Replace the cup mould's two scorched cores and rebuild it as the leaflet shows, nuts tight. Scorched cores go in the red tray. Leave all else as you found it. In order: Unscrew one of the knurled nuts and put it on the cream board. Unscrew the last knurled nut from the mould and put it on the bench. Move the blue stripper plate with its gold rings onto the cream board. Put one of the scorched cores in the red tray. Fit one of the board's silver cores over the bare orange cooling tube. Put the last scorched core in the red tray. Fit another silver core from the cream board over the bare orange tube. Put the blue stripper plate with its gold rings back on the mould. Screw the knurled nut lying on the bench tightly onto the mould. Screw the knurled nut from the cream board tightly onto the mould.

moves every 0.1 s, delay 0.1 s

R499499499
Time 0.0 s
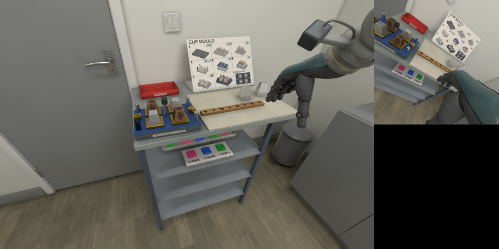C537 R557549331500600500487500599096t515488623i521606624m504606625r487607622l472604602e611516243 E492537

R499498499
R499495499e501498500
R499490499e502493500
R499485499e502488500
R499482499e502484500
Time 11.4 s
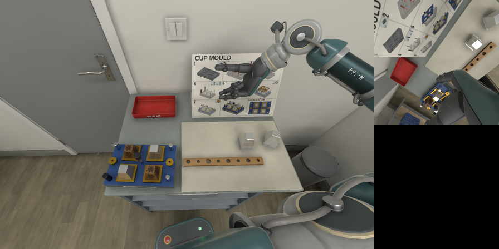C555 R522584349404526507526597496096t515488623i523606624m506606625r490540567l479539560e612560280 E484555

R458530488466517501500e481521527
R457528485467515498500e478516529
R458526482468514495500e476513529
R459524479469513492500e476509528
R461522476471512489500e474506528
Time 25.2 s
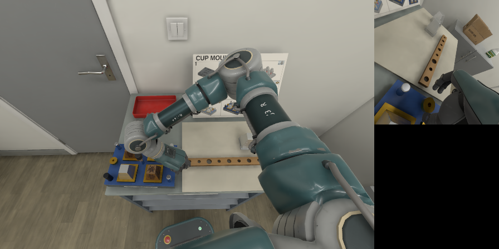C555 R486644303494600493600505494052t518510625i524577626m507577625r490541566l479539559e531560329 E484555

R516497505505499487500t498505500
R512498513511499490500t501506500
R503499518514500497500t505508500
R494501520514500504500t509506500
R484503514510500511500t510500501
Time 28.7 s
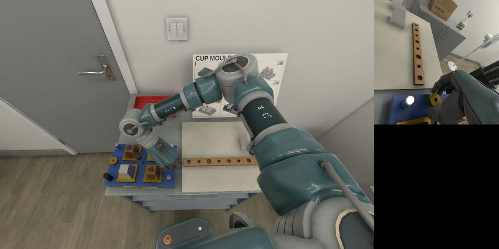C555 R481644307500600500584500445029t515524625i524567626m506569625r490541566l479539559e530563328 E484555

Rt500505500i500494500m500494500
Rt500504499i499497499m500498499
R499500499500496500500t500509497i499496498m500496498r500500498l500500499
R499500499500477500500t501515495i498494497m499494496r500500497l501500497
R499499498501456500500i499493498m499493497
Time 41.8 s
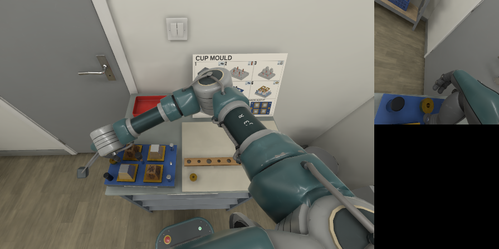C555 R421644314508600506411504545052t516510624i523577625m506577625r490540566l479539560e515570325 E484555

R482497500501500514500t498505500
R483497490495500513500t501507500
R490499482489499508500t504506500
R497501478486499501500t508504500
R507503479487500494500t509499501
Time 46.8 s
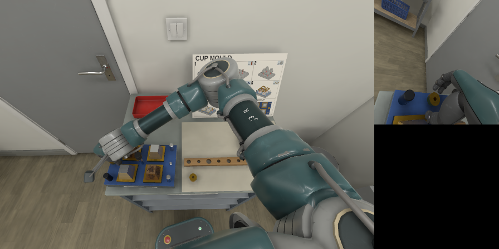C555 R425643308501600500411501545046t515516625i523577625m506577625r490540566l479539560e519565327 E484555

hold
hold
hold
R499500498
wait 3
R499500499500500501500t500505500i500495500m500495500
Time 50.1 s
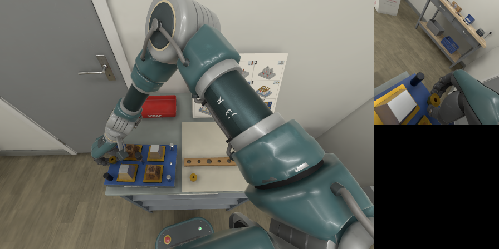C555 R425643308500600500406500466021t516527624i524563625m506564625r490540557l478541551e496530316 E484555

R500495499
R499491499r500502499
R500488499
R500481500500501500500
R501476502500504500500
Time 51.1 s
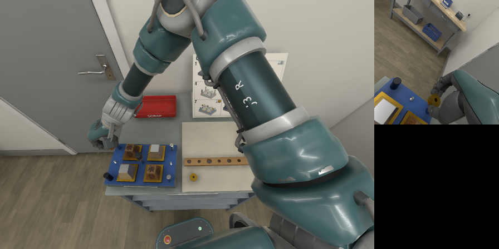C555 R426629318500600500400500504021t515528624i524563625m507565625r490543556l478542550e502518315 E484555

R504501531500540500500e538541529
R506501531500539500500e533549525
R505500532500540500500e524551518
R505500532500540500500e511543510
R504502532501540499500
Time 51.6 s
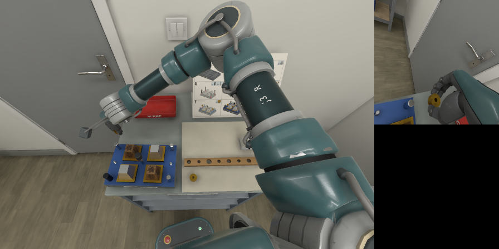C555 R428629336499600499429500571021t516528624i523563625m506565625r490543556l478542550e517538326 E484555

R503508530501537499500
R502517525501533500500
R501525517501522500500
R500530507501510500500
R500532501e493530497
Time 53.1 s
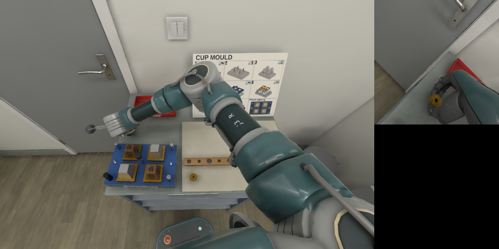C555 R429654349499600500478500598020t516528624i523562625m506564624r490543556l478542550e508565324 E484555

Rt500504499i500498499m500498499
Rt501500500i500501500m500501500
Rt500499500i500502500
Rt500499500i500503500m500502500
Rt500498500i500503500m500502500
R500498499t500495499i500506500m500506500r500500501l500500501
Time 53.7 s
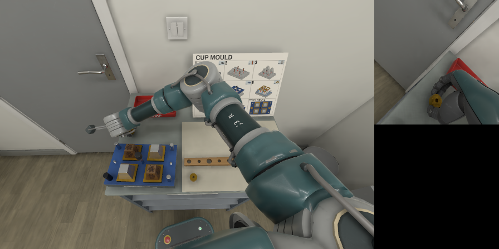C555 R430655349499600500478500598024t516526624i523564625m506566624r490543556l478542550e508566323 E484555

R500489499t499490500i500512501m500511501r500498504l500498504
R500479499t499492500m500508501r500499503l501497504
R500473499i500507500r500498506l500499503
R500471499m501501500r500499505l500500502
R500470499r500500504l500500502
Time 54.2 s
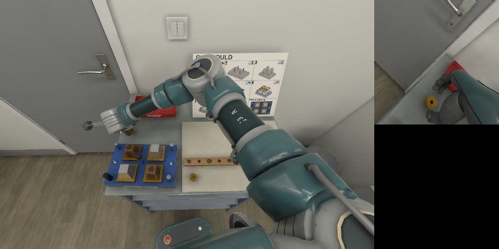C555 R430648349499600500478500598044t515517624i524576626m506576625r490541560l478540554e510561325 E484555

R500470499r500500502
R500470499r500500502l500500502
R499470498
R501470496r500500502l500500502
R503471493500501500500
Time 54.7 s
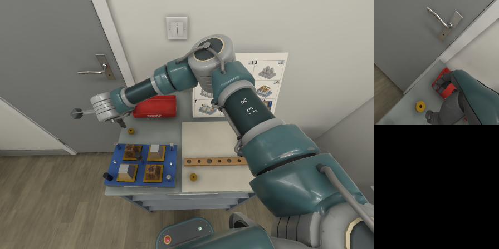C555 R430632349499600500478500598046t515516624i524577625m507577625r490540565l478540557e513551326 E484555

R508477483500503501500l501499502
R515485471500505501500
R521494461500506502500
R523501455500507502500
R524504452500508502500
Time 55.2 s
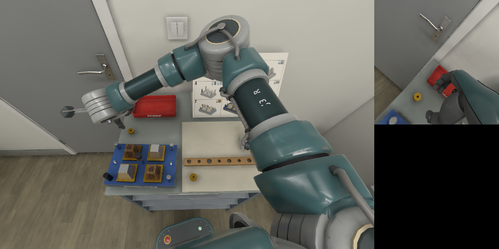C555 R436621338497600501484499599046t515516624i524577625m507577625r490540566l479539559e518543327 E484555

R525504452500508502500
R525505452500508502500
R523505454499508502500
R519504462499506501500
R513503471499504501500
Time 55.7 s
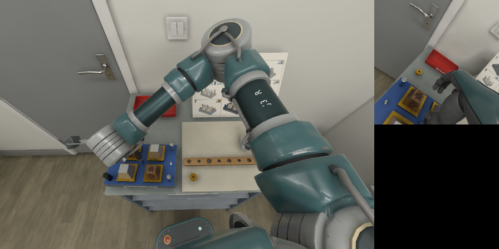C555 R449623314492600502499498600046t515516624i524577625m507577625r490540566l479539560e519545328 E484555

R507502484
R502501494500501500500
hold
hold
R499508500499500498500t500502500i500498500m500498500
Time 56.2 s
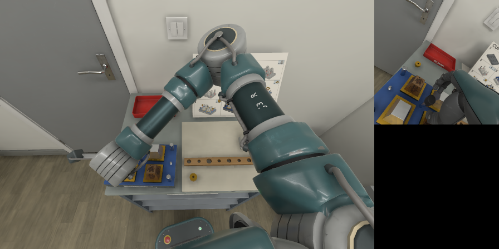C555 R453624306491600501503499600046t515516624i524577625m507577625r490540566l479539560e517547327 E484555

R499516500t500505500i500495500m500495500
R499520500500500498500
R499520500t500504500i500495500m500495500
R500518499t500504500i500495500m500495500
R501515499i500495500m500495500
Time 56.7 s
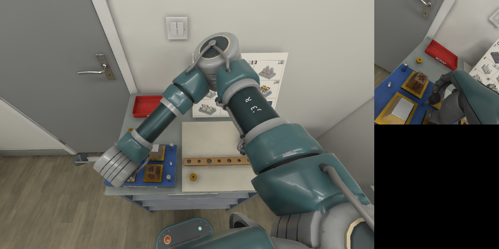C555 R453631307494600501503499600037t515520624i524573625m507572625r490540566l479539560e515552327 E484555

R500509499t500504500i500495500m500495500
Rt500504500i500495500m500495500
Rt500504500i500495500m500495500
Rt500504500i500495500m500495500
Rt500504500i500495500m500495500
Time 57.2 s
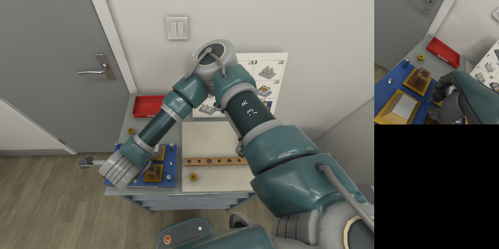C555 R454636307494600501503499600023t515526624i524564625m507564625r490540566l479539560e515554327 E484555

Rt500504500i500495500m500495500
Rt500504500i500495500m500495500
Rt500505500i500500499m500495500
Rt500505500i500501499m500499500
Rt500505500m500501500
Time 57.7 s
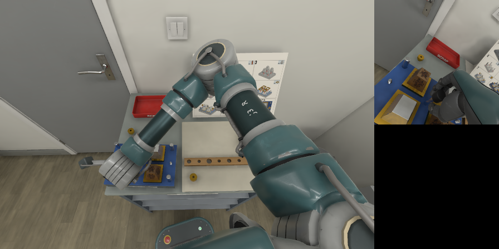C555 R454636307494600501503499600011t515532624i524559626m507557626r490540566l479539560e515554327 E484555

Rt500505500
Rt500505500i500501501
Rt500509497i499496499m499494497r500500499
Rt503525488i498487495m499485492r500500497l500501498
Rt506539477i496479491m498479488l501500497
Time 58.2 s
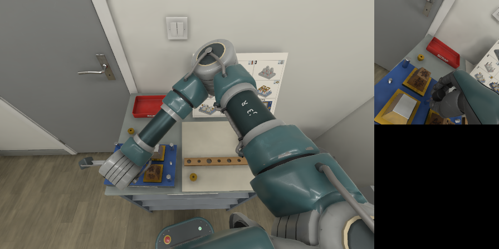C555 R454636307494600501503499600005t515539624i524561625m506556625r490540566l479539559e515554327 E484555

Rt507543471i496476489m498481489r500500497l501500497
R498497500t509547464i495472485m498483490r500500497l501500497
R499490500t510549458i496468482m498483489
R499482501r500500497l500500498
R499473500t510547460r499500497l500500498
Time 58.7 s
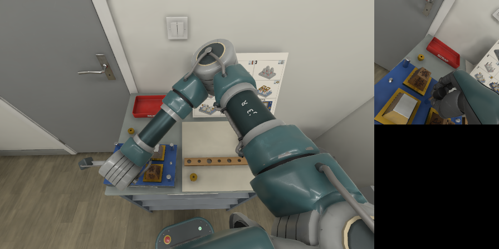C555 R454635307494600501503499600000t515543622i524561625m506549621r491540561l479539555e515554326 E484555

R500468499500500500500
R500457499i494467481r500501497l500501498
R500456499
R499461499t510547460i494470484m498480486r500501498
R500469499r499501499l500501499
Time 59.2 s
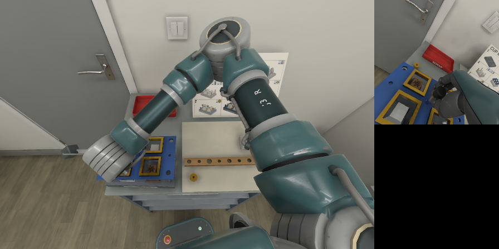C555 R454618307493600500503500600000t515544622i524561625m506548621r490541557l479540552e518544327 E484555

R499480499
hold
Ri493470484r500502499l500501499
hold
R500495499501500501500
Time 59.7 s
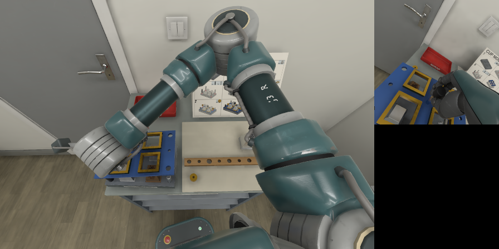C555 R454613307494600500503500600000t516545621i525560625m506548621r490543556l478542551e519539327 E484555

R504492500503500507500
R510491503504500512500
R521492512504500510500
R531496522
R538498530501500501500
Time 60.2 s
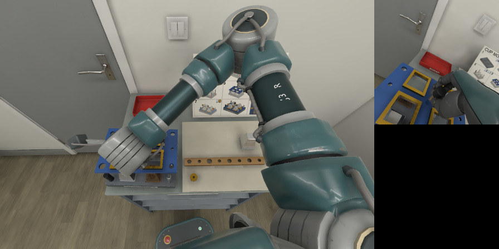C555 R459612311481598504503496600000t515544621i525560625m505548621r490543556l478542551e528540328 E484555

R542499532
R544498532
R544497532
R544497530
R546498526m499483488e560497474
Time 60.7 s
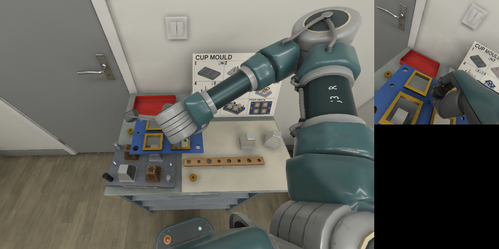C555 R481614329480598504503497600000t515545621i525560625m505547620r490543556l478542551e561539324 E484555

R548499520e559499469
R551499515
R553500508e562517454
R553502502e557521449
R547509498e546522451
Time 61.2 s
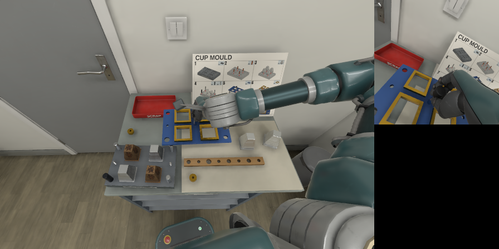C555 R508617338480598504503496600000t515545621i525560625m505547620r490543556l478542551e593543306 E484555

R538516498e530520460
R522523498e515517479
R508526499i493469484
R500525499
R499520498
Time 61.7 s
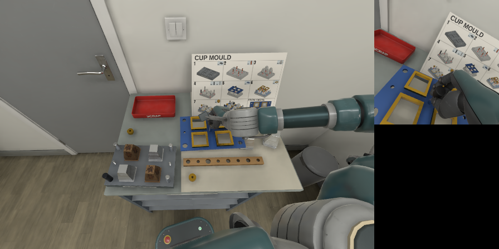C555 R522630338480598504503497600000t515545621i525560625m505546620r490543556l478542551e606552292 E484555

R500508498i493471484m499483487
R500499498
hold
R499494498
R499495498500500500500
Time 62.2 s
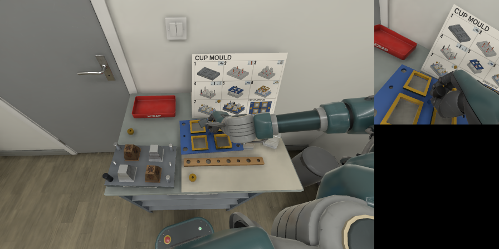C555 R522635338480598504503496600000t515545621i526560624m505546620r490543556l478542551e604554294 E484555

R499502499498502502500
R500509499496503504500
R500511499497502503500
R499509498
R499506498
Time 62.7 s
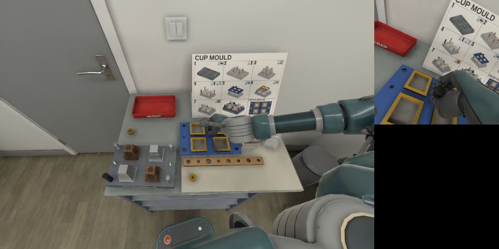C555 R522641338476597500506502600000t515546621i526560624m505546619r490543556l478542551e604556295 E484555

R499503498e503506496
R500499498
hold
Rt510544462m499484489
hold
R500501499t507536475i494477490m499488492
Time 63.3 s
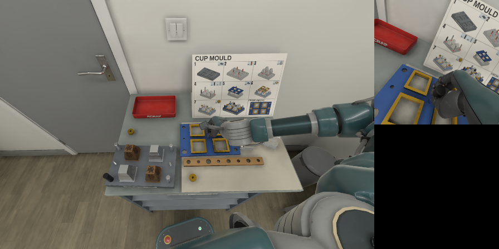C555 R522644338476597500506501600000t516546621i526560624m505545619r490543556l478542551e604559295 E484555

Rt502514494i497492498m500496498
Rt500499500i501500500m500501500
Rt500499500i501499499m500501500
Rt499499499i501500499m500502499
Rt499499499i500500499m500503500
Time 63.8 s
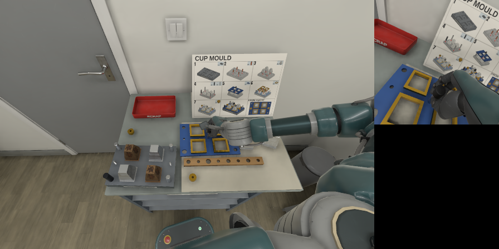C555 R522644338476597500506501600000t517544621i526564625m505546619r490543556l478542551e603559295 E484555

Rt498493501i501504500m500509502r500499501l500499501
Rt498484503i500512501m500520505r500500503
Rt498478503i499519500m501524505r500499505l501498505
Rt499477502i498519500m501529503r500497505l501499504
Rt500478501i498517500m501523501r500498506l501499506
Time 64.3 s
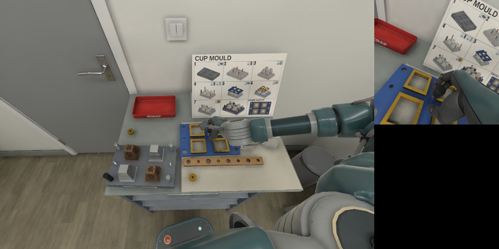C555 R522644338476597501506501600033t515526624i526579625m506569624r490542560l478540554e603559296 E484555

Rt500480501i499515501m500519501r500500503
R499498499i499509500r500500502l500499504
R499488499t500493500i499502500m500504501r500500502l500500502
R499477498i499498500m500501500l500500501
R498471497i500496500
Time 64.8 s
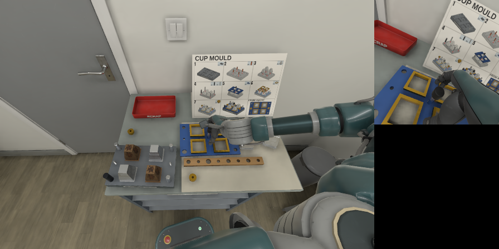C555 R522641338476597501506501600076t515503625i524595625m506592626r490541565l478539559e604558295 E484555

R494470497
R482474494
R470480489
R457489485e472500535
R449497482e460503544
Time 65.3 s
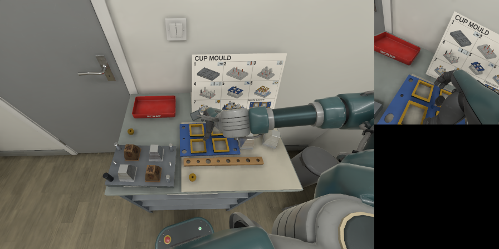C555 R513628335476597501506501600074t515502625i524592625m506592625r490541566l478539560e602555297 E484555

R446500480e450504546
R446500478e446509541
R449499475500500498500e440511536
R451500470500499496500e433512531
R455500464500499494500e427511525
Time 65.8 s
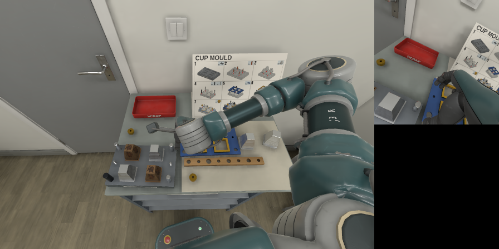C555 R486627324478598501506501600074t515502625i524592625m506592625r490541566l478539560e574558320 E484555

R459500458500499491500e422510519
R463499454500499489500e414496513
R468501453500499488500e412485505
R477507462500499490500e432493497
R485513475500499493500
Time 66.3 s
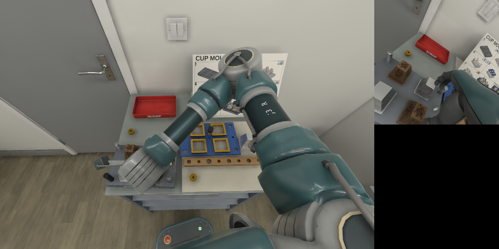C555 R467629301496600501504499600074t515502625i524592625m506592625r490541566l478539560e530559329 E484555

R494510488
hold
hold
R500500498
R499502498t500501500i500497500m500497500
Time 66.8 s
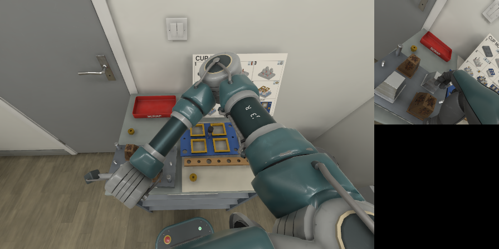C555 R465632297500600500504500600074t515502625i524592625m506592625r490541566l478539560e519562327 E484555

R499513499t500504500i500495500m500495500
R499524500i500495500m500495500
R500529499499499500500t500504500i500495500m500495500
R500528499t500503500i500495500m500495500
R500522499t500503500i500495500m500495500
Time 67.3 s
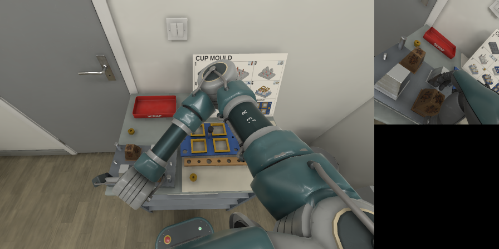C555 R465642297500600499503501600064t515506625i524585625m506586625r490541566l478539560e519566327 E484555

R500516498t500504500i500495500m500495500
R500508498i500495500m500495500
R499503499t500504500i500495500m500495500
Rt500504500i500499500m500495500
Rt500504500i500501500m501500500
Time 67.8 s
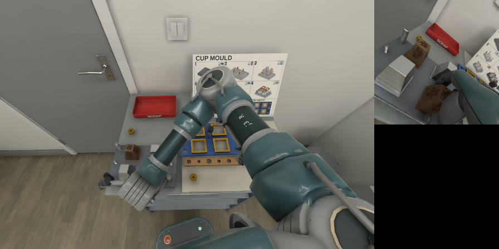C555 R465648297500600499503501600052t515512625i524578625m506578625r490541566l478539560e518570326 E484555

Rt500504500m500501500
Rt500504500
Rt500501500i500499500m500498500
Rt501514498i499492499m500491498r500500499l501500499
Rt502529493i499484497m500484495r500500497l501500497
R500498499t504539488i498480496m499479493
R500489499r500500497l501500497
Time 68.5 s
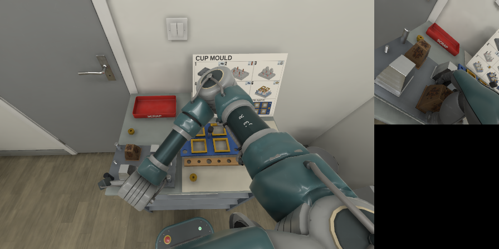C555 R465648297500600499503501600046t515516624i524578625m506578625r490541564l479539558e518570326 E484555

R499479499t503539487i498479496m499479494r500500497l501500498
R499474499l500500498
R499473499r500500497l500500498
R499472499
R499472499m500478493r500501497l500501498
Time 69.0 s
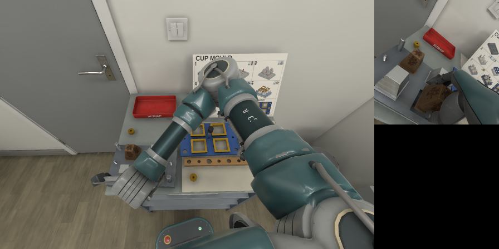C555 R465639297500600499503501600045t515517625i523577625m506577625r490540560l479539555e519565327 E484555

R499474501
R498475506
R495478517500499500500m499479493r499501498l500501498
R492483529
R489491542500499500500e521488504
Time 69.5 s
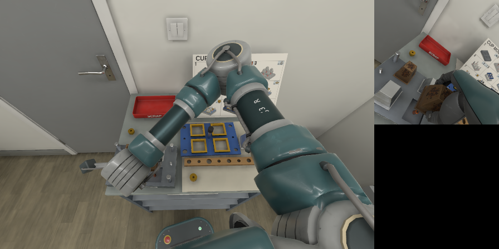C555 R464625303500600499502501600045t515517625i524577625m507577625r490542557l478541552e523555329 E484555

R487496551
R487498555500499500500
R486498555
R486499554501499500500
R486499555501498500500
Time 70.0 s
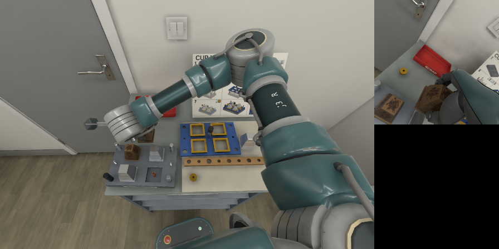C555 R457623330501600498501502600045t515517625i524577625m506577625r490542556l478541551e532550329 E484555

R487499555
R487499555500499501500
R486499554
R486498554501499501500
R486498554501499500500
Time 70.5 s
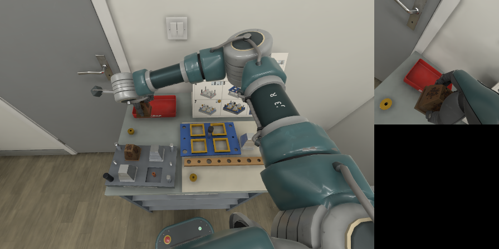C555 R450623361500600498498502600045t515517625i524577625m506577625r490542556l478541551e531550329 E484555

R486500554501499500500
R486506550
R488514542501499500500
R493523525
R496529509
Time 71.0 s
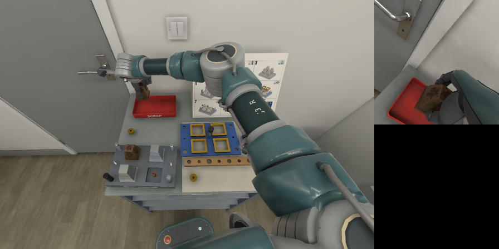C555 R444628387501600498497502600045t515517624i524577625m506577625r490542556l478541551e519556327 E484555

R499530501
R499525498
R499514498
hold
hold
